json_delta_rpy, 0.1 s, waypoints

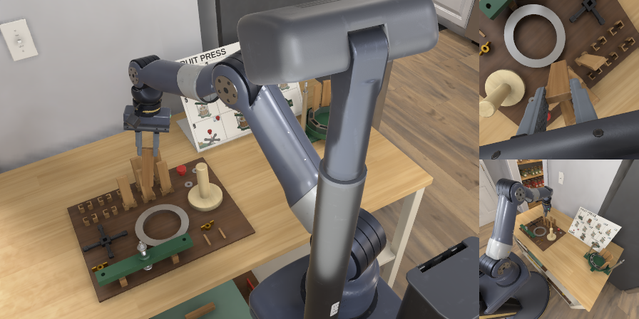R 595 222 226, -5 19 -98, 44 89 15, 29. Base. Camera -340 419 1041, 65 -32 -68, -48 -88 -4

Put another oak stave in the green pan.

{"arm": {"position": {"x": 2.3, "y": -115.9, "z": 17.2}, "rotation": {"roll": -4.2, "pitch": -0.4, "yaw": -13.0}, "grip": 0.16}, "base": {"forward": 0.2, "left": 1.0, "turn_left": 0.0}}
